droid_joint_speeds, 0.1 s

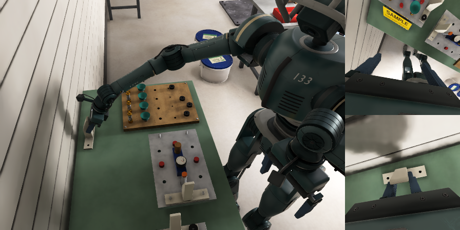R joints 64 34 -74 41 -120 47 31, 679 -409 43, 47 -15 -87, -30 -95 0, 30. L joints 106 68 -77 129 -67 107 -115, 315 259 353, 0 0 -100, 0 -100 0, 110. Torso joints 487. Base. Camera 675 425 902, -30 -63 -72, -91 41 2

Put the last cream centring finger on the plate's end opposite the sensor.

[0.07, 0.50, -0.02, 0.97, -0.05, 0.30, 0.15, 0.81, 0.01, 0.01, 0.01, 0.02, 0.01, 0.00, 0.01, 0.00, -0.001, 0.000, 0.000, 0.00]
